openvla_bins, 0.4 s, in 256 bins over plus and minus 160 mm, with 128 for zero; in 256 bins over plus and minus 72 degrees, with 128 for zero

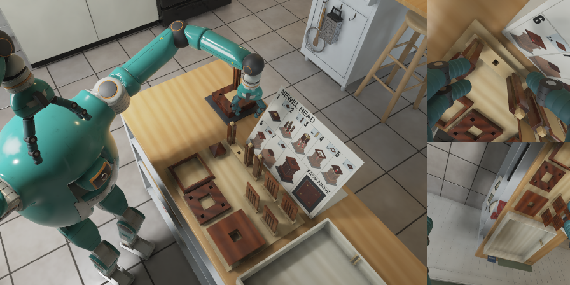R -355 -17 798, 23 68 70, 50 -70 51, 126, tips 0 -75 146, 12 74 147, -12 74 147. L 128 -115 1306, 0 59 81, 95 24 -17, 54, tips 0 36 145, 12 -35 147, -12 -35 146. Base. Camera 1194, 0 -60 -80

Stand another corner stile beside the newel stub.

128 128 128 128 128 128 255 128 128 128 128 128 128 128 128 128 133 177 101 128 96 84 109 128 128 128 128 128 128 128 128 128 128 128 128
